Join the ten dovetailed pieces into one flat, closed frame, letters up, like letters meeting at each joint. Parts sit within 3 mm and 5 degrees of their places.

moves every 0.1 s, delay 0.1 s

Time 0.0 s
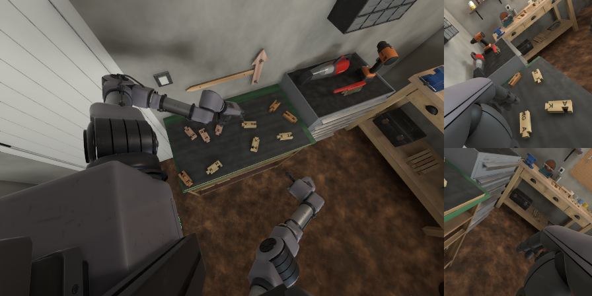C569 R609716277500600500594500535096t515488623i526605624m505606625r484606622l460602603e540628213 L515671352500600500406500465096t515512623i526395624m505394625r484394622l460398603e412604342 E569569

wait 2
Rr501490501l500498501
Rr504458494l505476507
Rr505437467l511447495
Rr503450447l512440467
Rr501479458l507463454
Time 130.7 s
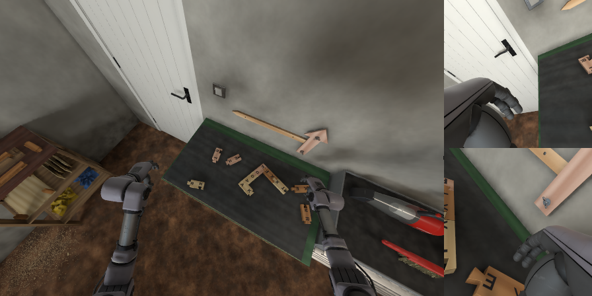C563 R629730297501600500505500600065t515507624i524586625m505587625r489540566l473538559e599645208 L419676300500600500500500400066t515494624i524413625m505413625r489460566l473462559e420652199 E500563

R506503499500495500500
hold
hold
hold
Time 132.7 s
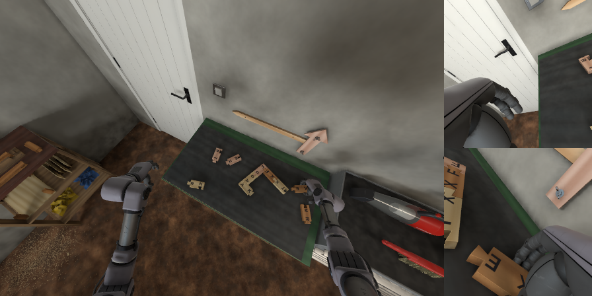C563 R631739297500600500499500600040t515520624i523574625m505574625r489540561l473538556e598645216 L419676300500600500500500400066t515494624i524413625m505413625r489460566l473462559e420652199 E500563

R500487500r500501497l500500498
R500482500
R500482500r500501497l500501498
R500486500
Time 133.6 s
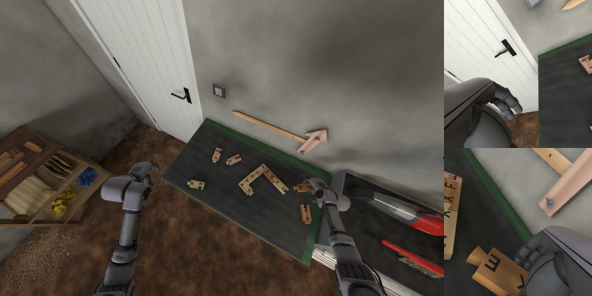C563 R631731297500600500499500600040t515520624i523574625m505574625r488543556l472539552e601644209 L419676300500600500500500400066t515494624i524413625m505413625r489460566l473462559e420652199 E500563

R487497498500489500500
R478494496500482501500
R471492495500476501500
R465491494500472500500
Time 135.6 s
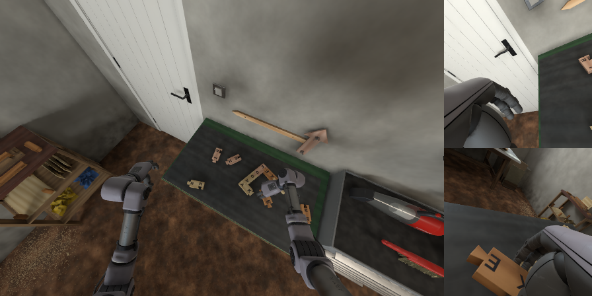C563 R562729286500600501407500463040t515519624i523574625m505574625r488543556l472540551e566652226 L419676300500600500500500400066t515494624i524413625m505413625r489460566l473462559e420652199 E500563

R476508496499481500500
R484506497500486499500
R489505498500491499500
R494502500500496500500
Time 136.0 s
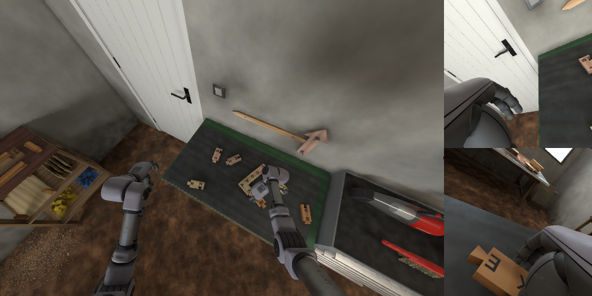C563 R553733284500600500420500440040t515519624i523574625m505574625r488543556l472540551e557651231 L419676300500600500500500400066t515494624i524413625m505413625r489460566l473462559e420652199 E500563

hold
R500500499500500500500
hold
hold
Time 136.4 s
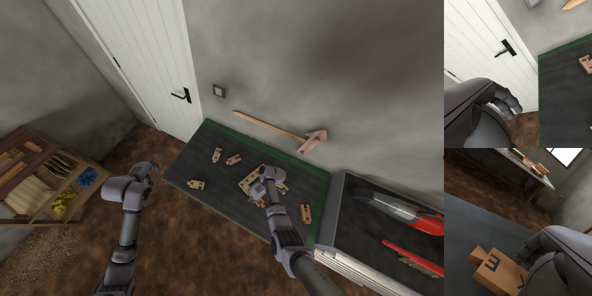C563 R552733284500600500421500439040t515519624i523574625m505574625r488543556l472540551e557651232 L419676300500600500500500400066t515494624i524413625m505413625r489460566l473462559e420652199 E500563

hold
R501500500
R502501500500499500500
hold
R501502501
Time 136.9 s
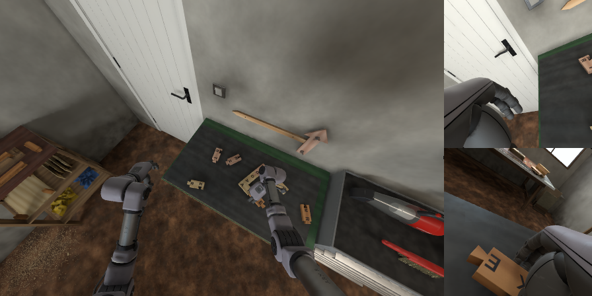C563 R552733284500600500422500438040t515519624i523574625m505574625r488543556l472540551e557651232 L419676300500600500500500400066t515494624i524413625m505413625r489460566l473462559e420652199 E500563

R500502500
R500503500
R500504500
R500506500
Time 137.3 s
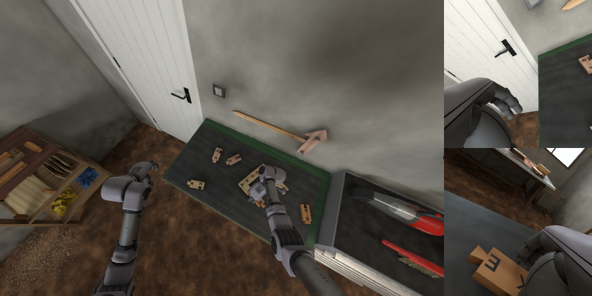C563 R552735284500600500422500438040t515519624i523574625m505574625r488543556l472540551e557651233 L419676300500600500500500400066t515494624i524413625m505413625r489460566l473462559e420652199 E500563

R500507500
R500509500
R500510500
R500509500
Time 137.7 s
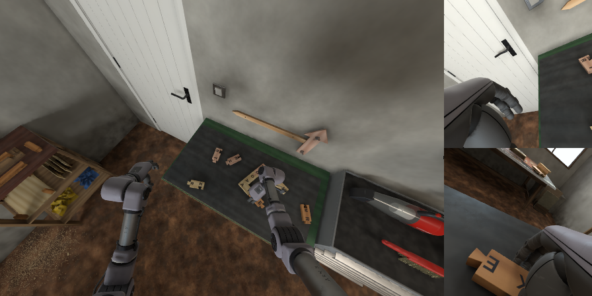C563 R552738284500600500422500438040t515519624i523574625m505574625r488543556l472540551e557650235 L419676300500600500500500400066t515494624i524413625m505413625r489460566l473462559e420652199 E500563

R500506500
R500503500
hold
hold
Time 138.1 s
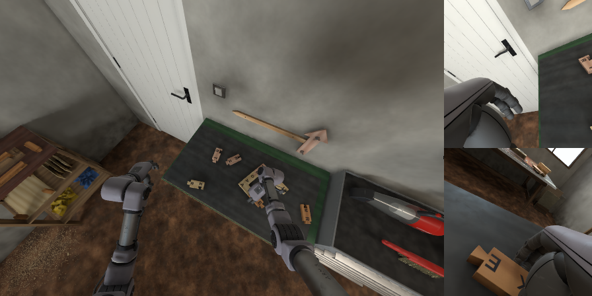C563 R552740284500600500422500438040t515519624i523574625m505574625r488543556l472540551e557649237 L419676300500600500500500400066t515494624i524413625m505413625r489460566l473462559e420652199 E500563

Rt501508499i500496499m500495499
R500499500t500503500i500499500m500498500
Rt500499500i500501500m500501500
R500497500
R500490500i500501500m500501500
R500482501500501500500t500499500i500501500m500501500
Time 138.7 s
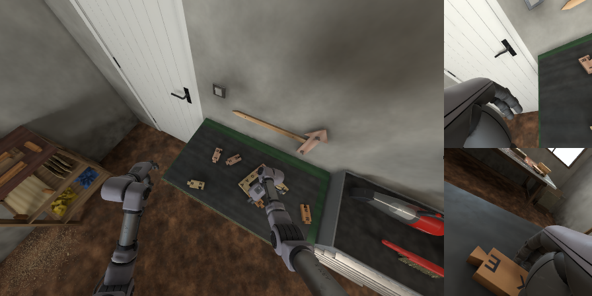C563 R552739284500600500422500438043t515518624i523575625m505575625r488543556l472540551e557650235 L419676300500600500500500400066t515494624i524413625m505413625r489460566l473462559e420652199 E500563

R499473507500507500500t500497500i500503500m500503500
R499470514500514500500t500494500i501506500m500507500r500499503l500499503
R498478522500523500500t500491500i501509500m500509500r500499505l501498505
R496489528499529500500t500492500i501508500m500508500r500499505l501498506
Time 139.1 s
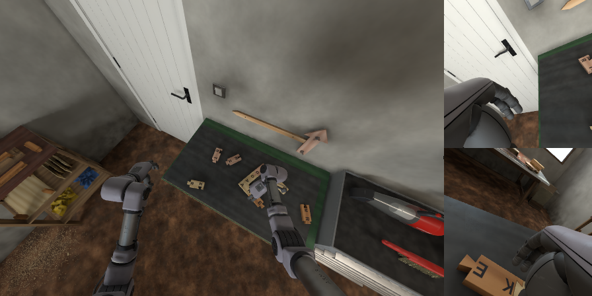C563 R552728288500600501414500449052t515514624i523580625m505581626r488542557l472539553e559651231 L419676300500600500500500400066t515494624i524413625m505413625r489460566l473462559e420652199 E500563

R496496531500531500500r500499506l500499505
R495498532500532500500r500499505
R496501531500532500500i500501500r500499504l500500502
R496502531501532500500
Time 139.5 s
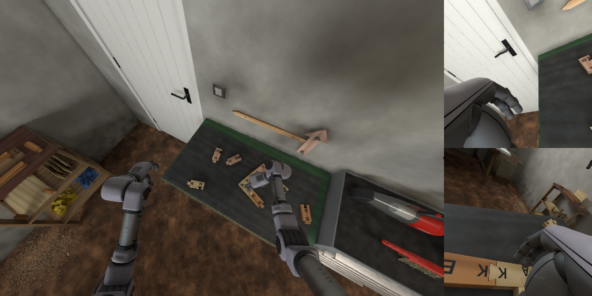C563 R550726300500600499400500491064t514507624i524586625m505587626r489541565l473538558e561651233 L419676300500600500500500400066t515494624i524413625m505413625r489460566l473462559e420652199 E500563

R496503532501532500500
R496505529501530500500
R497507526501526500500
R497507520501520500500
